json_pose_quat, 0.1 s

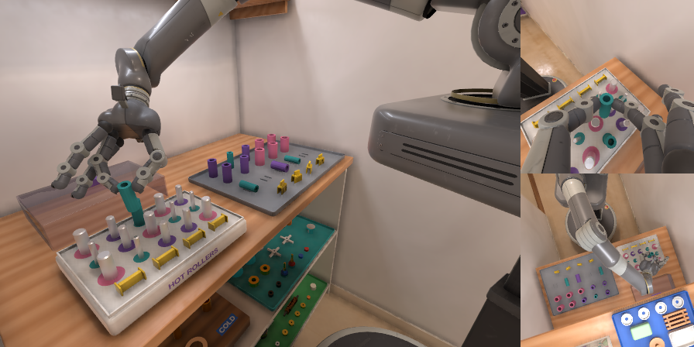R 404 513 176, -66 29 -69, 35 94 6, 16, tips 0 -23 175, 30 94 176, 0 17 177, -30 95 177. Base. Camera -97 494 392, 79 -44 -43, -49 -87 -2
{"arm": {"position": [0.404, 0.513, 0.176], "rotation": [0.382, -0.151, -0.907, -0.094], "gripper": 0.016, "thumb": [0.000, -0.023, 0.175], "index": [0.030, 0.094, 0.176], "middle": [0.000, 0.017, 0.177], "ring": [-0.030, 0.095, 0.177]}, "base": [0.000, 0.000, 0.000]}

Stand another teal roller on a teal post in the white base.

{"arm": {"position": [0.388, 0.560, 0.175], "rotation": [0.444, -0.183, -0.867, -0.135], "gripper": 0.002, "thumb": [0.000, -0.010, 0.171], "middle": [0.000, -0.001, 0.170], "ring": [-0.030, 0.094, 0.177]}}
